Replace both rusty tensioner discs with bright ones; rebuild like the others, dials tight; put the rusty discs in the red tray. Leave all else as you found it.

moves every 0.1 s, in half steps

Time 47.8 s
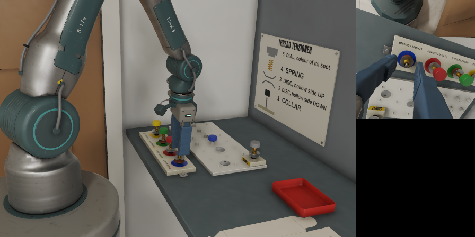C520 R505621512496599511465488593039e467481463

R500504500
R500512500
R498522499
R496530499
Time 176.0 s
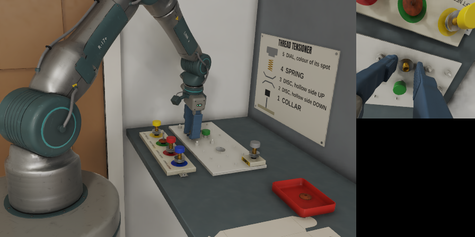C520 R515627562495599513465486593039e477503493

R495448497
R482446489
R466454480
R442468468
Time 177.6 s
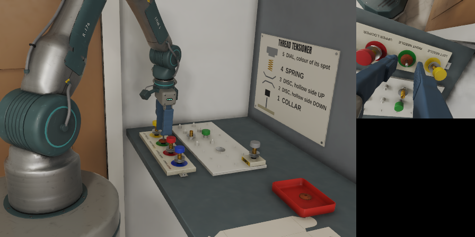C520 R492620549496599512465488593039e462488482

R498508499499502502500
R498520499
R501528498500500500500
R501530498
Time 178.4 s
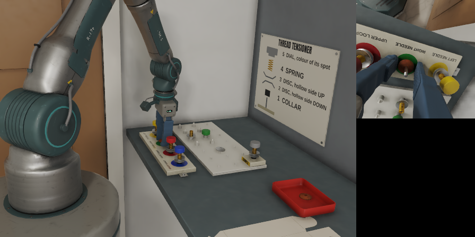C520 R492630549496599511466488593039e465493487

R500498492
R502496492
R501498496
hold
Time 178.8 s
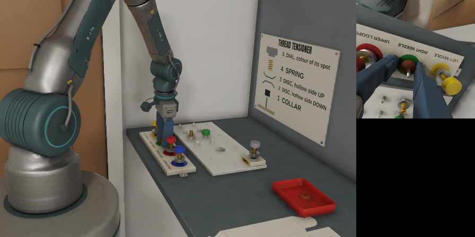C520 R492630548496599511466488593039e465492487

R498498499500500500487
hold
hold
hold
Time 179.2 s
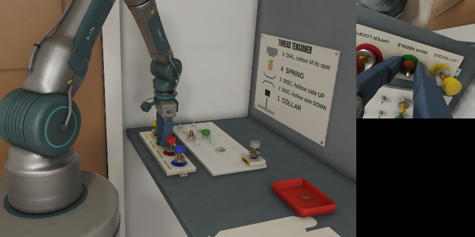C520 R492630548496599511466488593030e465492487

hold
R499498498500500500495
R499496498
R499492498
R500488500
R498480499
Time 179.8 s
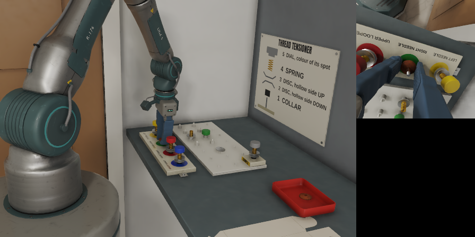C520 R492629548496599511466488593030e465492486

R499472498
R499466498
R499466498
R498468499
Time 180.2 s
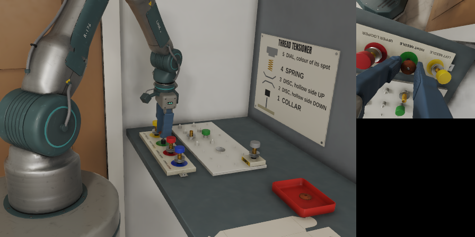C520 R492622548496599511466488593030e463489483

R500468500
R499476498
R499484498
hold
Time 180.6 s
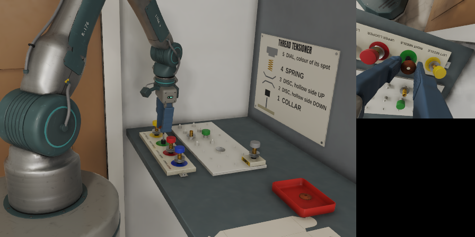C520 R492618548496599511466488593030e462487481

hold
hold
R504492493
R512484485
R532478467
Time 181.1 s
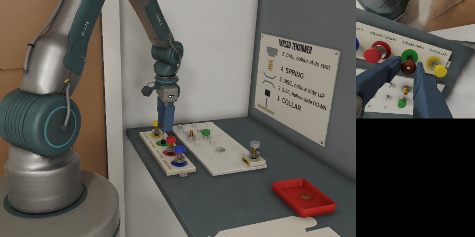C520 R493617547496599511466488593030e462486479

R554480448
R570484434
R576490427
R579498424
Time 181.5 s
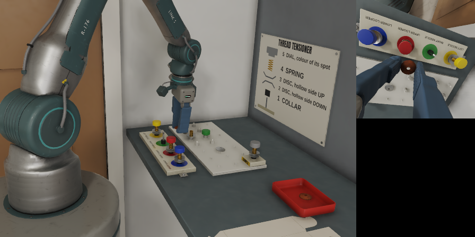C520 R507614534495599512466487593030e467484471

R579502422
R579504422
R579504424
R580504424
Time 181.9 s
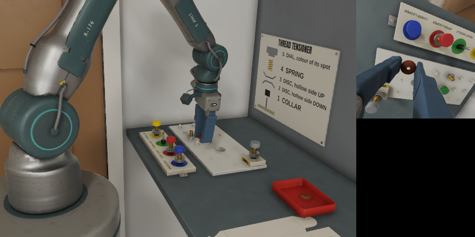C520 R525615517495599512466487593030e475485465

R578504424
R579504424501500498500
R579502424
R580502424
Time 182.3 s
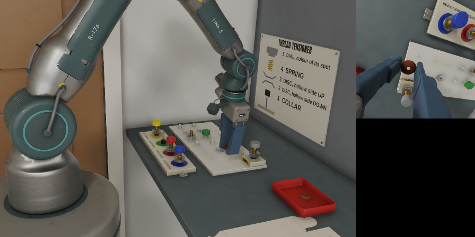C520 R542616501495599513466487593030e484487458

R578502425
R578504425
R578504423
R580502424
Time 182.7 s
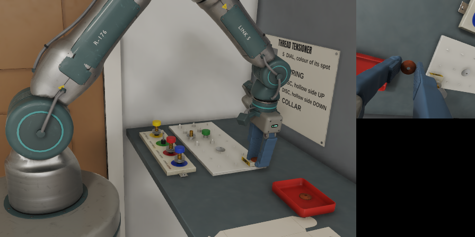C520 R560617485495599512465487593030e494492452

R578502426
R572504430
R564506436
R545506456
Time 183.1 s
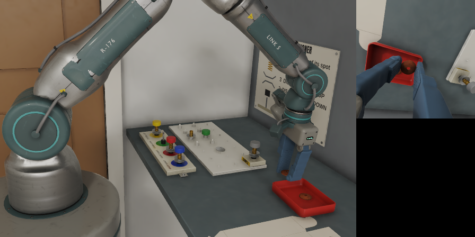C520 R576619470495599512466487593030e503498445

R523504475
R507502489
hold
hold
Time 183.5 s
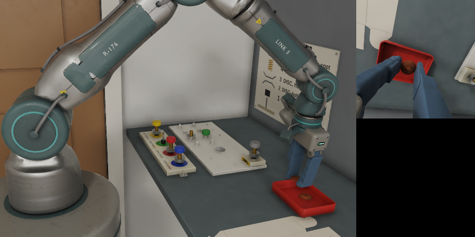C520 R580620466496599512466488593030e505500444

hold
R500504500
R500514500500502500500
R501528502
R501536502
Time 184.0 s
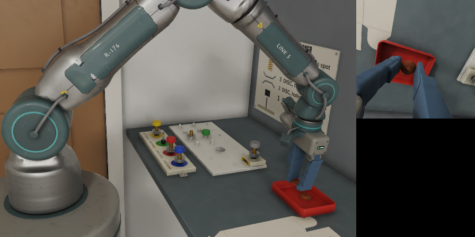C520 R580624467496599512466488593030e507502444

R502538501
R498534499
R496524499
R496514499500500500510
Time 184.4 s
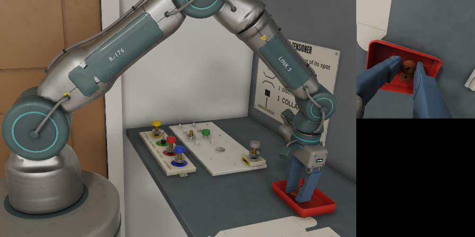C520 R580631467496599512466488593030e510506445

R498504499500500500507
hold
hold
hold
